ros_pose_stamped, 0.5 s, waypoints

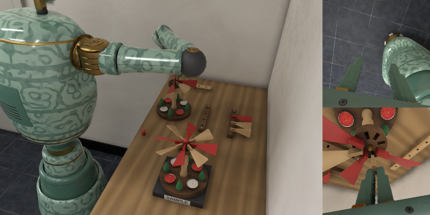R 459 -336 1002, 39 -17 -91, 42 91 1, 6. L 125 380 799, 0 0 -100, 33 -95 0, 44. Base. Camera -535 -897 1631, 67 45 -59, 55 -83 0
right_pose: {position: {x: 0.4587, y: -0.3358, z: 1.0023}, orientation: {x: 0.209, y: 0.953, z: -0.042, w: 0.213}}
right_gripper: {position: 0.0057}
left_pose: {position: {x: 0.1248, y: 0.3795, z: 0.7993}, orientation: {x: -0.986, y: -0.165, z: -0.002, w: 0.001}}
left_gripper: {position: 0.0437}
base: {forward: 0.0000, left: 0.0000, turn_left: 0.000}

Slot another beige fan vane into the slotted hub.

right_pose: {position: {x: 0.4579, y: -0.3357, z: 0.9886}, orientation: {x: 0.209, y: 0.953, z: -0.042, w: 0.213}}
right_gripper: {position: 0.0005}
